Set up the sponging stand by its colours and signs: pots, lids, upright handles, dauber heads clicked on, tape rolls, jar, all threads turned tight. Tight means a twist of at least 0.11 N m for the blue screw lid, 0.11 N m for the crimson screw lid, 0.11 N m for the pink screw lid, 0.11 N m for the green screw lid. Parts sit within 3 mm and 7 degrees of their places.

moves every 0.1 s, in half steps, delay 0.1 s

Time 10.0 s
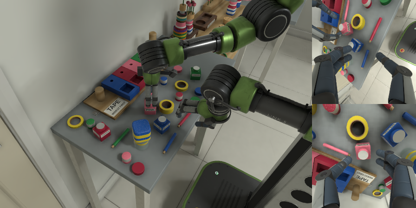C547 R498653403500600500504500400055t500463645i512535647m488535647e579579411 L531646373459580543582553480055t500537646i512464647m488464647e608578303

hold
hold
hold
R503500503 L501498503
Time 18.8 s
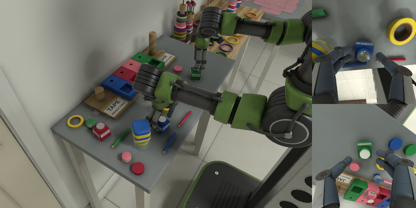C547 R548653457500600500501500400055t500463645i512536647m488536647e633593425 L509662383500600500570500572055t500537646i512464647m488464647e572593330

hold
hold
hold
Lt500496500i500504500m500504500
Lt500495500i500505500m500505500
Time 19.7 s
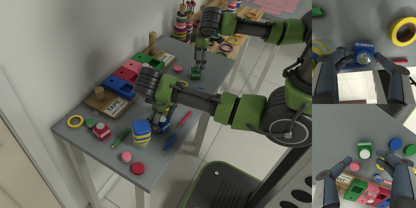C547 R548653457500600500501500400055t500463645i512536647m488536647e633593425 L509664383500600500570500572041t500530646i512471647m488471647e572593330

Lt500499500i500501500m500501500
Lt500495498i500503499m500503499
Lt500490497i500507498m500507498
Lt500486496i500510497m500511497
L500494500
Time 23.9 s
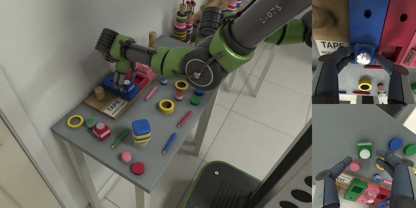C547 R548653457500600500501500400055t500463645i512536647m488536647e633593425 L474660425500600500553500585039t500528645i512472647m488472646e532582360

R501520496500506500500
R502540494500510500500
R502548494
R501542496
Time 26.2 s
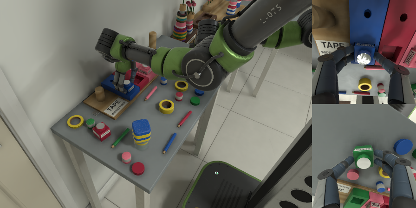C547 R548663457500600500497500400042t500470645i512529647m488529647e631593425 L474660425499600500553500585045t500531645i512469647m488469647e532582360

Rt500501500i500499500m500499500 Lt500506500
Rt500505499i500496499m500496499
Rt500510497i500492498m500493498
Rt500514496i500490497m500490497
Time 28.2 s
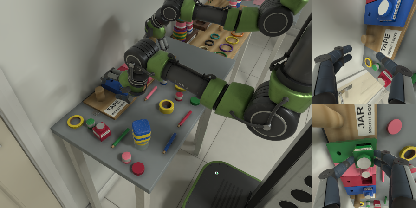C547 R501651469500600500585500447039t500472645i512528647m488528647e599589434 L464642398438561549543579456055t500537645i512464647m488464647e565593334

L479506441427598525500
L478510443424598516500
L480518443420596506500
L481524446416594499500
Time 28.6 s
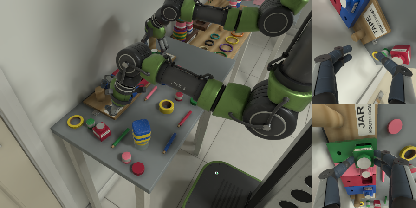C547 R501651469500600500585500447039t500472645i512528647m488528647e599589434 L461644388461578549490550414055t500537645i512464647m488464647e561593336

L481528448415592490500
L479532447416588480500
L480532450422578474500
L483530453433564473500
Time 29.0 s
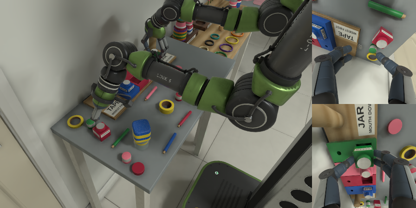C547 R501651469500600500585500447039t500472645i512528647m488528647e599589434 L458649380484595525452515414055t500537645i512464647m488464647e550591342

L488522465450544478500
L495512477471524487500
hold
hold
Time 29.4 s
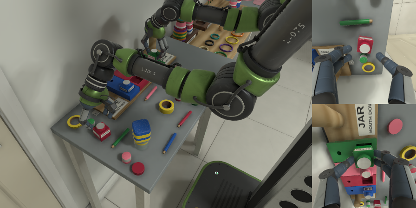C547 R501651469500600500585500447039t500472645i512528647m488528647e599589434 L456653374499600501433500426055t500537645i512464647m488464647e544589345

hold
hold
L502500501500500500500
hold
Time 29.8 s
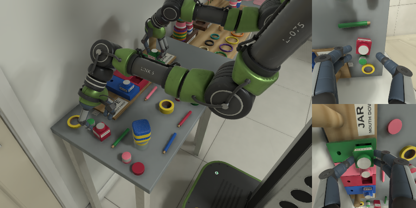C547 R501651469500600500585500447039t500472645i512528647m488528647e599589434 L456653373500600500433500426055t500537645i512464647m488464647e544589345

R503504499
R503512499501500498500
R503520499
R503524499501502498500
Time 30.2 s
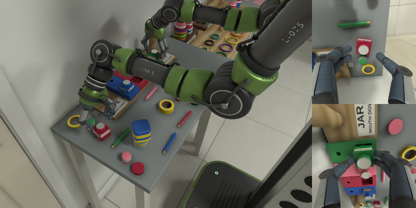C547 R501653469501600500585499447039t500472645i512528647m488528647e598588434 L456653373500600500433500426055t500537645i512464647m488464647e544589345

R501524498
R503524499
R503524499
R503524499
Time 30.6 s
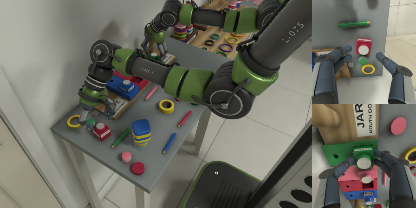C547 R501657469501600500584499446039t500472645i512528647m488528647e598588434 L456653373500600500433500426055t500537645i512464647m488464647e544589345

R503518499
hold
hold
R502500501
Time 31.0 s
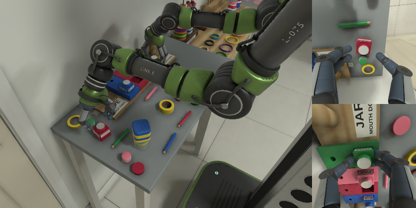C547 R501660469501600500584499446039t500472645i512528647m488528647e597588435 L456653373500600500433500426055t500537645i512464647m488464647e544589345

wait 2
L503520499500502500500
L503540499500504500500
L503546499500504500500
L502540501
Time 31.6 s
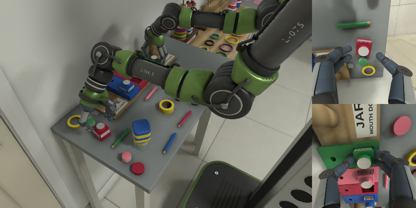C547 R501660469501600500584499446039t500472645i512528647m488528647e597588435 L456658373500600500432500427055t500537645i512464647m488464647e544589345

L502534501
L504528501
L503518499
L503508499
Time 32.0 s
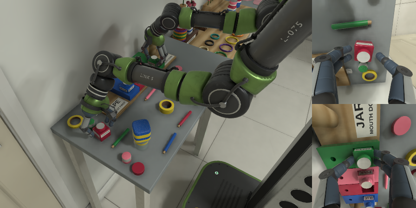C547 R501660469501600500584499446039t500472645i512528647m488528647e597588435 L456663374500600500431500427055t500537645i512464647m488464647e543589346

hold
hold
hold
Rt500506499i500494499m500495499 Lt500495500i500505500m500505500
Rt500501500i500499500m500499500
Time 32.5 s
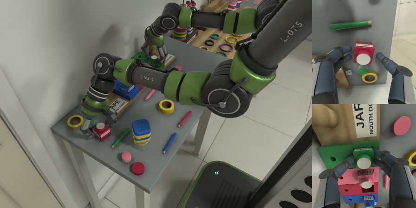C547 R501660469501600500584499446040t500471645i512528647m488528647e597588435 L456664373500600500431500427051t500535645i512466647m488466647e543589346

Rt500499500i500502500m500502500 Lt500495500i500505500m500505500
Rt500498500i500503500m500503500 Lt500495500i500505500m500505500
Rt500497500i500504500m500504500 Lt500495500i500506500m500505500
Rt500493500i500507500m500506500 Lt500495500i500506500m500505500
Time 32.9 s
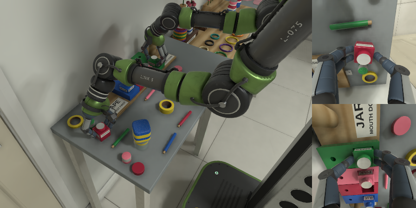C547 R501660469501600500584499446045t500469645i512531647m488531647e597588435 L456664373500600500431500427042t500530645i512471647m488471647e543589346

Rt500495500 Lt500499500i500501500m500501500
Rt500496500m500504500 Lt500494499i500504499m500504499
Lt500489497i500508498m500507498
Lt500486496i500511497m500510498
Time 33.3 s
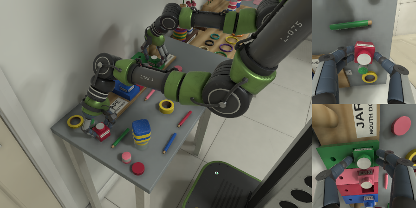C547 R501660469501600500584499446055t500463645i512536647m488535647e597588435 L456664373500600500431500427040t500529645i512472647m488472647e543589346

R503484497 L503482503500502500500m500510498
R506456494 L506452508500506500500t500487496i500512497m500511497
R523436474500502500500 L513416525500520500500
R550432442500506500500 L524384550500540500500
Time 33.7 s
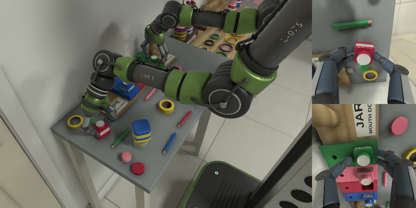C547 R502655467501600500584499446056t500463645i512536647m488536647e599589434 L457658375500600500429500430039t500528645i512472647m488472646e544589345

R574444410500510500500 L537382583500560500500
R594464389500514500500 L552402615500576500500
R601482379500516500500 L563436641500588500500
R604494375500518500500 L566466657500596500500
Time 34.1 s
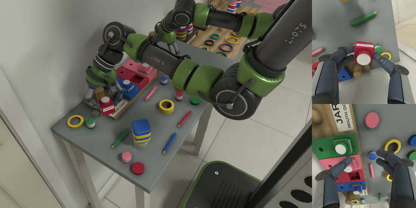C547 R517647449501600501580500439056t500463645i512536647m488536647e615592428 L465641394500600500405500469039t500528645i512472647m488472646e549590346

R604500375499518502500 L568486664500598500500
R604506375497518501500 L569496666500600500500
R600522381498518499500 L570510664502594501500
R594546389498518499500 L569528662502588501500
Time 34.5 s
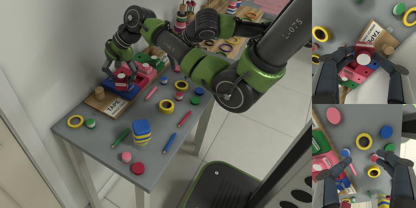C547 R532648431500600500574500432056t500463645i512536647m488536647e631593427 L474640418500600499401500517039t500528645i512472647m488472646e550589352

R577566407500514500500 L561546641503574499500
R557574432500510500500 L547562609503556499500
R535562456 L530558570503536499500
R518540476498504499500 L516540536
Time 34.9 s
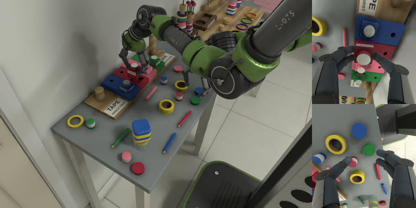C547 R542659418500600501569501428056t500463645i512536647m488536647e637592429 L483649438500600499414500550039t500528645i512472647m488472646e548587359

hold
hold
hold
L503498499
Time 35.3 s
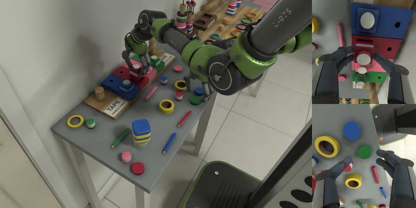C547 R543661417500600500568500427056t500463645i512536647m488536647e637592429 L483651440500600500415500553039t500528645i512472647m488472646e548587360

L503500499
R502498501 L500508500
L500518500499500497500
L500522500
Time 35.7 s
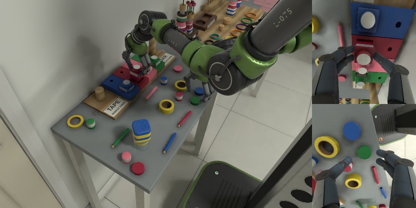C547 R543661417500600500568500427056t500463645i512536647m488536647e637592429 L483652440500600499415501553039t500528645i512472647m488472646e548587361

L501524498
L501524498498500499500
L503524499
L503524499
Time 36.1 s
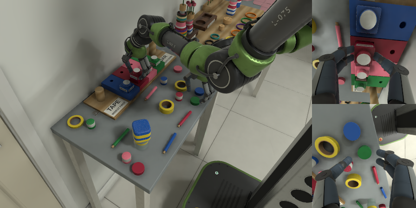C547 R543661417500600500568500427056t500463645i512536647m488536647e637592429 L483657440501600498415502553039t500528645i512472647m488472646e547586362

L503522499
L503516499
hold
hold
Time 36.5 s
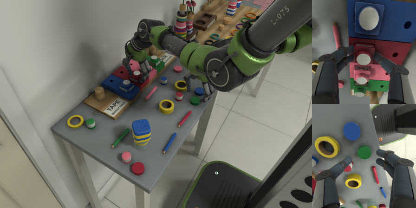C547 R543661417500600500568500427056t500463645i512536647m488536647e637592429 L483660440501600498415502553039t500528645i512472647m488472646e546586362

hold
R501520498t500504501i500495500m500496500
R500536500t500503500i500497499m500498500
R502544501t500507499i500494499m500494499
R502538501t500502500i500498500m500498500
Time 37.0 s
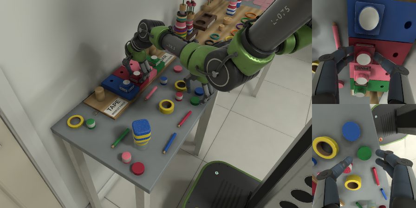C547 R543666417500600500568500427049t500467645i512532646m488533647e636592429 L483660440501600498415502553039t500528645i512472647m488472646e546586362

Rt500506499i500495499m500495499
R501510498t500499500i500500501m500500501
Ri500501500m500501500
Rt500497501
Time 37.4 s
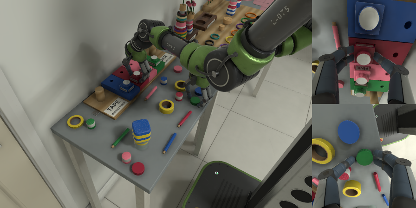C547 R543669417500600500568500427046t500468645i512531647m488531647e635592429 L483660440501600498415502553039t500528645i512472647m488472646e546586362

Ri500501500
hold
Rt500505500i500495500m500495500 Lt500494499i500506499m500506499
Lt500499500i500501500m500501500
Rt500505500i500495500 Lt500501500i500498500m500498500
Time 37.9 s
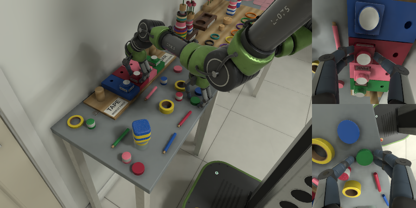C547 R543669417500600500568500427041t500471646i512528647m488529646e635592429 L483660440501600498415502553040t500529645i512472647m488472646e546586362

Rt500505500i500495500m500495500 Lt500502500i500497500m500497500
Rt500505500i500495500m500496500 Lt500504500i500496500m500496500
Rt500505500i500495500m500496500 Lt500507500i500493500m500494500
Rt500501500i500499500m500500501 Lt500508501
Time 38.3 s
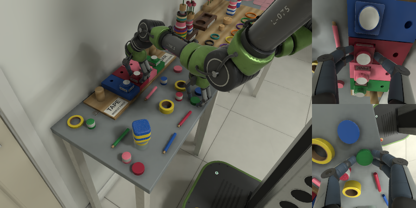C547 R543669417500600500568500427033t500474646i512525647m488525647e635592429 L483660440501600498415502553048t500532645i512467647m488467647e546586362

Rt500508497i500494498m500495498 Lt500508501i500496500
Rt500515494i500489496m500489496 Lt500507501
Rt500520492i500484495m500485495
R499488502t500518493 L499486496500498500500
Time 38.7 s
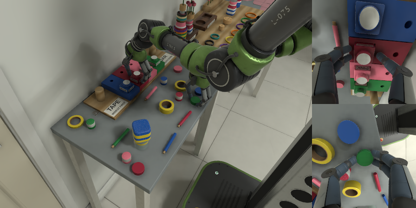C547 R543669417500600500568500427030t500477644i512524646m488524646e635592429 L483660440501600498415502553058t500539646i512464647m488464646e546586362

R493464508500498500500t500517494m500485496 L500458492500494500500
R480436525500496500500 L500434473500472500500t500499500
R462414547500492500500i500484495 L502426446500438500500t500497500
R443404568500490500500 L503436423499406502500t500496500
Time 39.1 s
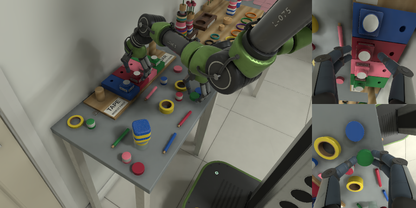C547 R540661421500600500570500428030t500477644i512524646m488524646e636592428 L483652437501600499409502541059t500540646i512464647m488464646e548587360

R429406587502486501500 L502452413501388503500
R418422602502484501500 L500470412501380503500
R410442612502480501500 L498484411499378502500
R404466619502480501500 L498492411499378502500
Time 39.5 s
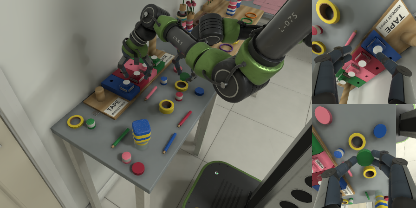C547 R528647436500600500576499435030t500477644i512524646m488524646e627593426 L484646422502600501402502478056t500537646i512464647m488464646e550589356

R403486623502480501500 L500496408497380503500
R403502623502482501500 L500498408497390503500
R405514621501484503500 L500498412497408501500
R414520607501486503500 L501498429497434501500
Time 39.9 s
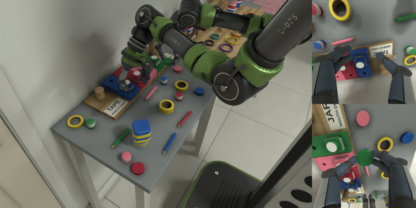C547 R509647458501600500583499444030t500477644i512524646m488524646e610592429 L483645406500600501438501422056t500537646i512464647m488464646e550589354

R430520591501490503500
R451516562 L502500480498484499500
R474508536502496501500
hold
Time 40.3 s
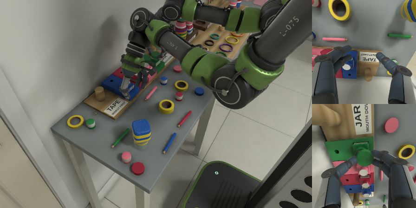C547 R501650468500600500585500447030t500477644i512524646m488524646e599589434 L483645403500600500447500415056t500537646i512464647m488464646e550589352

L503498499
hold
R501500498
R501500498
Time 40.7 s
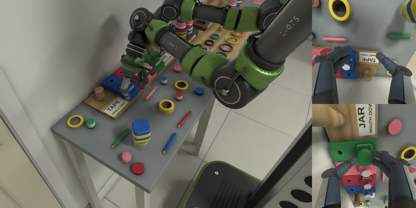C547 R501650469500600500585500448030t500477644i512524646m488524646e599588434 L484645403500600500447500415056t500537646i512464647m488464646e550589352

hold
R501504498
R503510499
R503520499 L503498499
R503524499500502500500
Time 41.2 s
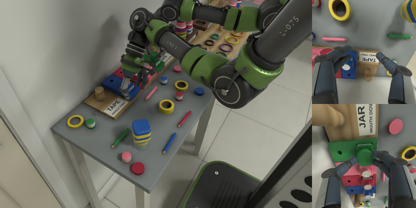C547 R501651469500600500585500448030t500477644i512524646m488524646e598588434 L483645403500600500447500415056t500537646i512464647m488464646e550589352

R502518501499516502500
R500510500499532502500
R502504501500554500500
R503502499500576500500
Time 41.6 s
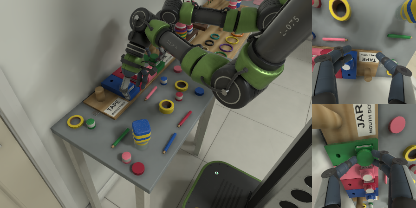C547 R501654469500600500579500439030t500477644i512524646m488524646e597588434 L484645403500600500447500415056t500537646i512464647m488464646e550589352

R503502499500600500500
R503502499500618500500
R503502499502630501500
R503502499502634501500
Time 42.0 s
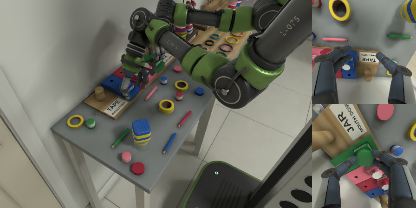C547 R501654469500600499535499406029t500477644i512524646m488523646e589585434 L484645403500600500447500415056t500537646i512464647m488464646e550589353

R503502499503636499500
R504502499503636499500
R505502497501638498500
R505502497501638498500
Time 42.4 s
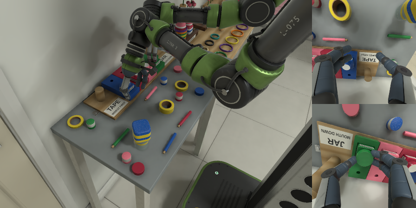C547 R501654469499600499461499408029t500477644i512523646m488523646e576578437 L484645403500600500447500415056t500537646i512464647m488464646e550589352

R505502497501638498500
R505502497499636496500
R505500497499636497500
R505500497499636497500
